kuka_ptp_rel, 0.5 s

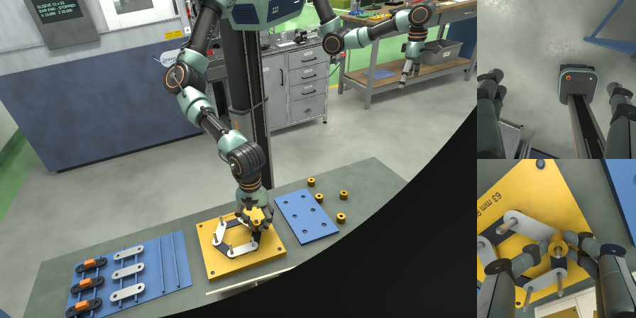R joints -9 45 75 48 -71 -39, 350 -544 48, 0 0 -100, 89 46 0, 16, tips 0 -17 145, 12 16 146, -12 16 146. L joints 18 4 97 5 -115 91, 497 260 210, 0 0 -100, 0 -100 0, 126, tips 0 75 145, 12 -74 147, -12 -74 147. Torso joints 945. Base. Camera 738 -942 680, -59 56 -58, 75 65 -14

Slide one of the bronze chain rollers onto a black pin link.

R: PTP_REL {A1 -2.09, A2 3.25, A3 8.45, A4 1.65, A5 -4.01, A6 5.86}
R: GRIP(27.0)
R: SET_thumb({thumb_x 0.0, thumb_y -15.0, thumb_z 2.9})
R: SET_index({index_x 0.0, index_y 13.7, index_z 2.1})
R: SET_middle({middle_x 0.0, middle_y 13.7, middle_z 2.1})
L: PTP_REL {A1 -0.02, A2 0.10, A3 0.01, A4 0.13, A5 0.02, A6 0.02}
